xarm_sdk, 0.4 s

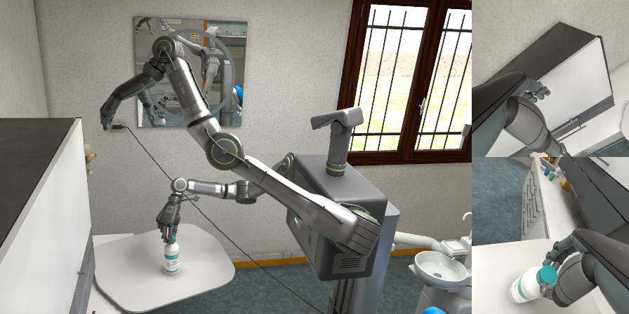R 568 -486 194, 0 0 -100, 50 87 0, 28, tips 16 32 147, 29 77 149, 8 78 149, -12 51 66, -26 50 61. L 704 -80 880, 0 0 -100, -100 0 0, 114, tips 18 13 147, 25 -124 148, 5 -124 149, -15 -125 145, -33 -123 122. Camera 636 1112 1257, -20 -91 -38, -98 19 5
right.set_servo_cartesian([568.4, -485.7, 193.8, -179.9, 0.0, 150.2])
right.set_gripper_position(207)
right.move_thumb(16.4, 31.8, 147.3)
right.move_index(29.3, 76.7, 148.6)
right.move_middle(7.8, 78.2, 148.6)
right.move_ring(-11.8, 50.9, 66.5)
right.move_little(-26.2, 49.8, 60.8)
left.set_servo_cartesian([704.0, -79.6, 880.2, 179.8, 0.1, -90.0])
left.set_gripper_position(850)
left.move_thumb(17.9, 12.6, 147.0)
left.move_index(25.1, -124.1, 148.4)
left.move_middle(4.8, -124.5, 149.1)
left.move_ring(-14.9, -125.1, 144.7)
left.move_little(-33.4, -122.9, 122.4)

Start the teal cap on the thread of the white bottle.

right.set_servo_cartesian([566.8, -485.6, 185.7, -179.8, -0.2, 117.5])
right.set_gripper_position(99)
right.move_thumb(21.4, 61.8, 137.3)
right.move_index(26.6, 62.8, 144.6)
right.move_middle(7.0, 64.1, 143.8)
right.move_ring(-12.1, 50.3, 66.6)
right.move_little(-25.7, 49.8, 60.9)
left.set_servo_cartesian([705.5, -80.7, 879.9, 179.9, 0.1, -90.1])
